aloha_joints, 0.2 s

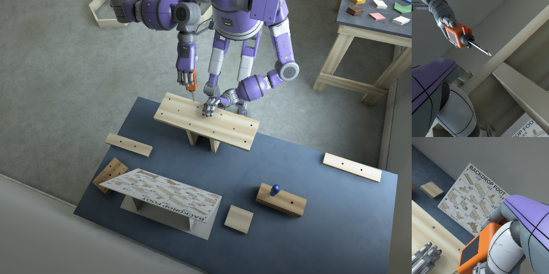R joints 132 23 -78 108 72 -92 74, 493 27 388, 2 2 -100, 98 17 3, 35, tips 4 18 123, 17 66 124, 5 70 125, -15 69 122. L joints 42 31 -60 95 -113 -65 116, 524 82 172, 100 -1 1, 1 22 -98, 46, tips 15 -16 124, 21 -78 125, 4 -76 125, -12 -76 121. Torso joints 424. Base. Camera 1015 355 1194, -36 -22 -91, -37 93 -8
[0.737, 0.550, -1.050, 1.658, -1.964, -1.126, 2.026, 0.48, 0.015, -0.016, 0.124, 0.021, -0.078, 0.125, 0.004, -0.076, 0.125, -0.012, -0.076, 0.121, 2.299, 0.404, -1.364, 1.885, 1.252, -1.598, 1.293, 0.36, 0.004, 0.018, 0.123, 0.017, 0.066, 0.124, 0.005, 0.070, 0.125, -0.015, 0.069, 0.122, 0.424, 0.000, 0.000, 0.000]

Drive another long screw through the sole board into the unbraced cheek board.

[0.735, 0.550, -1.051, 1.658, -1.964, -1.127, 2.027, 0.46, 0.015, -0.016, 0.124, 0.021, -0.077, 0.125, 0.005, -0.077, 0.125, -0.012, -0.077, 0.121, 2.300, 0.404, -1.363, 1.884, 1.254, -1.599, 1.292, 0.21, 0.016, 0.072, 0.098, 0.020, 0.037, 0.111, 0.005, 0.053, 0.118, -0.013, 0.061, 0.119, 0.424, 0.000, 0.000, 0.000]
